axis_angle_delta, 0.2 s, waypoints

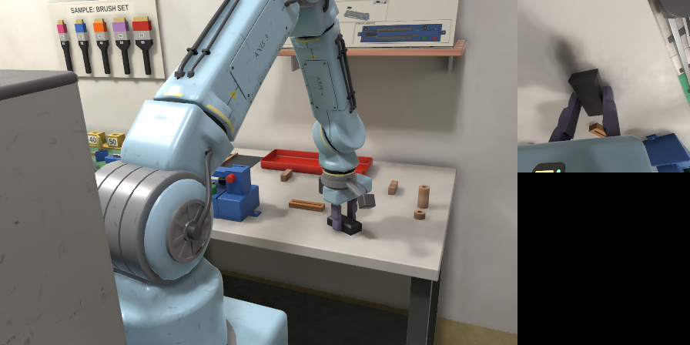R 542 -74 15, 0 -1 -100, -88 47 -1, 32. Base. Camera -285 -308 454, 84 42 -35, 43 -90 -5

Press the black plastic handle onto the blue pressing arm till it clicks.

position: 0.0 0.0 0.5; gripper: 2.4
base: 0.0 0.0 0.0
